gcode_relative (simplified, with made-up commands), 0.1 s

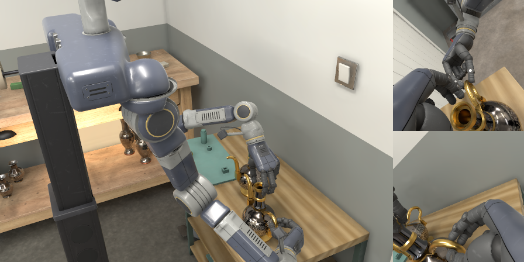R 429 -215 129, 4 97 -26, 100 -4 0, 11, tips 15 34 124, 24 59 125, 6 61 125, -10 40 64, -21 39 58. L 433 -112 206, 0 1 -100, -2 100 1, 52, tips 15 -13 124, 24 -80 125, 6 -80 125, -10 -40 65, -22 -39 60. Base. Camera -113 -956 969, 33 81 -49, 91 -40 -6

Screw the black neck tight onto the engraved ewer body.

T1 G91 G1 X0.0 Y0.0 Z0.0 A0.0 B0.0 C0.0 S9.5
T2 G91 G1 X0.4 Y-0.3 Z0.4 A-0.2 B-0.1 C11.3 S52.2
